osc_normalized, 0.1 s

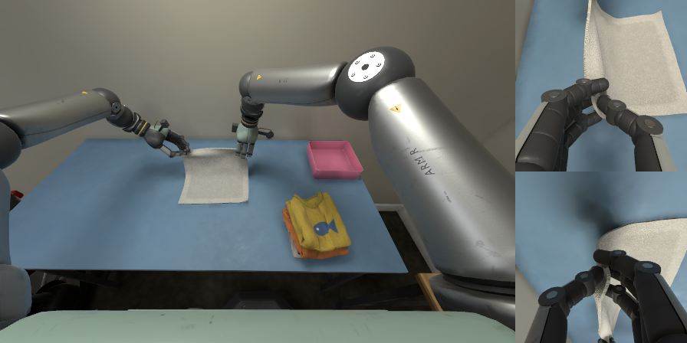R 663 60 117, 4 20 -98, -100 1 -4, 2, tips 0 -5 143, 23 1 144, 0 14 148, -23 2 145. L 662 305 119, 3 -69 -72, -99 10 -13, 0, tips 0 4 142, 23 -1 144, 0 -13 149, -23 -4 144. Base. Head 0 49. Camera 136 2 601, 66 0 -75, 0 -100 0

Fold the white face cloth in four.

[-0.039, 0.003, 0.002, -0.002, -0.044, 0.002, 1.00, 0.000, 0.000, 0.000, 0.000, 0.000, 0.000, 0.000, 0.000, 0.000, 0.000, 0.000, 0.000, -0.044, -0.003, -0.001, 0.025, -0.039, 0.007, 1.00, 0.000, 0.000, 0.000, 0.000, 0.000, 0.000, 0.000, 0.000, 0.000, 0.000, 0.000, 0.000, 0.000, 0.000, 0.000, 0.000, 0.000]
